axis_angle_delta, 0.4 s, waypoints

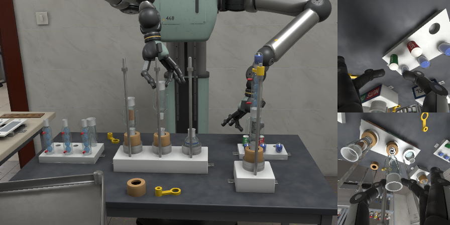R 524 -59 312, 29 17 -94, -48 88 0, 27, tips 0 -23 144, 23 86 142, 0 22 146, -23 79 144. L 390 261 78, 14 -14 -98, 71 71 0, 35, tips 0 27 129, 23 -102 129, 0 -25 130, -23 -102 129. Base. Camera 1784 105 611, -95 -10 -31, -10 99 -3

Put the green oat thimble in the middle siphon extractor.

right position: 0.0 0.0 -2.2; rotation: 0.27 -0.64 0.72 0.2; gripper: 1.2; thumb: 0.0 2.7 -1.2; index: 0.0 0.0 0.0; middle: 0.0 -3.9 -2.0; ring: 0.0 0.0 0.0
left position: 0.0 0.0 0.0; gripper: 3.5; thumb: 0.0 0.0 0.0; index: 0.0 0.0 0.0; middle: 0.0 0.0 0.0; ring: 0.0 0.1 0.0
